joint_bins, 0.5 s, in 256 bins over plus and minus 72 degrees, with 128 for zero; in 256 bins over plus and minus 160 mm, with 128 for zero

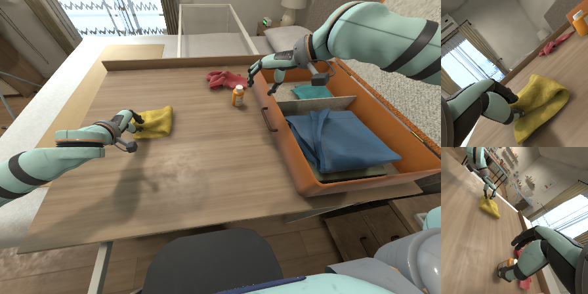R joints 89 86 -64 114 118 -53 8, 524 -189 174, 17 9 -98, 57 80 18, 48, tips 13 9 105, 18 70 105, 3 69 106. L joints 44 68 -39 128 40 -70 91, 539 198 42, 38 -17 -91, -91 8 -40, 4, tips 13 -31 104, 18 -48 105, 3 -48 105. Torso joints 192. Base. Head -9 46. Camera 169 -12 430, 54 -10 -83, -15 -99 3

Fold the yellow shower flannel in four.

128 128 128 128 128 128 128 151 128 128 128 128 128 128 128 128 128 113 120 131 135 93 119 141 0 128 128 128 128 128 128 128 128 128 128 128 128 128 128 128
